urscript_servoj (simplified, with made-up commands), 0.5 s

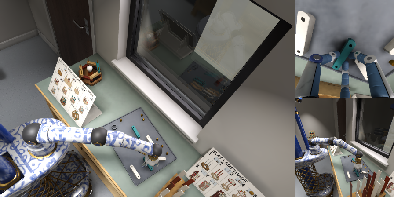R joints 47 75 -4 38 5 66 -39, 494 -481 30, 1 0 -100, 98 -19 1, 22, tips 0 -22 146, 14 10 145, -14 10 145. Torso joints 586. Base. Camera 57 -612 1423, 47 30 -83, 71 -69 15
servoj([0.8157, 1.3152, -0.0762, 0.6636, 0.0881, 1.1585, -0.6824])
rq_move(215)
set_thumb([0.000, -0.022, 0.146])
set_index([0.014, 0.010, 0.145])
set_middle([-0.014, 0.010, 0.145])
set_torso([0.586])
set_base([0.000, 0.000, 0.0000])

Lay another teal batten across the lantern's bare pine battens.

servoj([0.8156, 1.3084, -0.0763, 0.6656, 0.0879, 1.1633, -0.6824])
rq_move(244)
set_thumb([0.000, -0.016, 0.144])
set_index([0.011, 0.007, 0.143])
set_middle([-0.012, 0.007, 0.144])
